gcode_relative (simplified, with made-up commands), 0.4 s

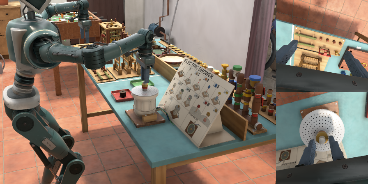R 475 -378 207, 0 0 -100, 3 100 0, 32. L 360 294 253, 0 0 -100, 0 100 0, 110. Base. Camera -124 -1718 791, 35 84 -41, 92 -39 0

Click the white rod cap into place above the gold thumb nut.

T1 G91 G1 X-44.7 Y1.1 Z38.1
